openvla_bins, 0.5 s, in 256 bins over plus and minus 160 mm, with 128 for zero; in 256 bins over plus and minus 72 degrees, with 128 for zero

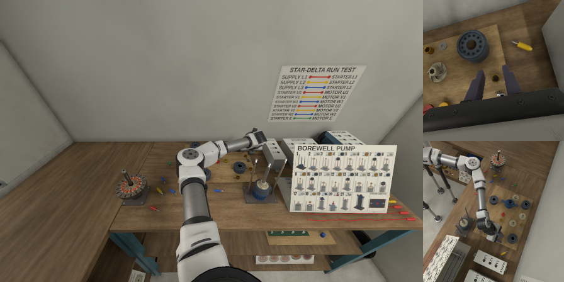R 218 60 878, -1 31 95, 100 0 1, 35. Base. Camera 625, 0 -80 -59

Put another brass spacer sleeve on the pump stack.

127 142 134 128 128 128 81 128 128 128
